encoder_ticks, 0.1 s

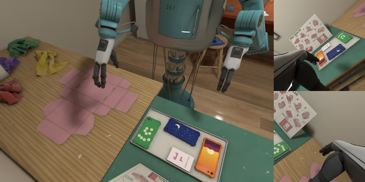R joints 55 19 -36 98 23 -98 37, 570 -145 256, 0 0 -100, 100 0 0, 96, tips 15 -12 123, 21 106 124, 4 106 125. L joints 6 28 -3 144 21 -102 25, 371 260 193, 0 0 -100, -100 0 0, 96, tips 15 12 123, 21 -106 124, 4 -106 125. Torso joints 372. Base. Camera 925 160 664, -58 -32 -75, -41 91 -6
2676,2260,1633,3162,2312,938,2473,96,15,-12,123,21,106,124,4,106,125,2113,2372,2012,3683,2289,883,2332,96,15,12,123,21,-106,124,4,-106,125,372,0,0,2048

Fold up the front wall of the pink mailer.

2676,2260,1633,3162,2312,938,2473,96,15,-12,123,21,106,124,4,106,125,2113,2372,2012,3683,2289,883,2332,96,15,12,123,21,-106,124,4,-106,125,372,0,0,2048
